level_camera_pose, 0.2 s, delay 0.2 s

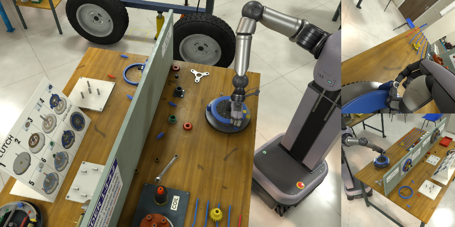R 298 1168 882, -1 100 -5, -16 -5 -99, 6, tips 15 24 90, 16 49 92, 5 36 63, -8 34 56. Base. Camera 1244, 0 78 63, 100 0 0
R574792471499600495484495401006t500500500i500500500m500500500r500500500 B500500500

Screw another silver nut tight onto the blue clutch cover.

R575792471496600498407496463000t501508497i501493496m500500495r500500497
